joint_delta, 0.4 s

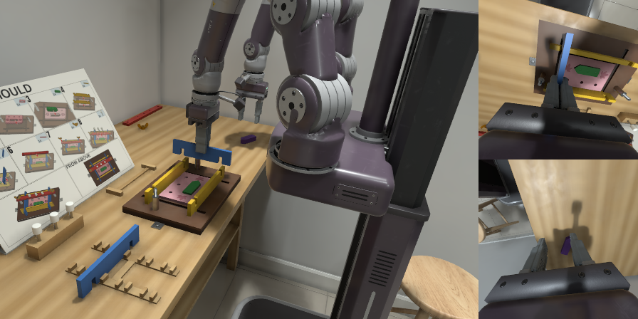R joints 19 5 34 124 0 18 70, 301 -275 117, 0 0 -100, 100 1 0, 46. L joints -33 20 26 110 -1 24 35, 344 5 108, 0 1 -100, -2 100 1, 8. Torso joints 686. Base. Camera 5 811 494, 25 -87 -43, -94 -32 9

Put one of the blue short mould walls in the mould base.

R500500500500501500498500 L498515506491509486485492 B500500500
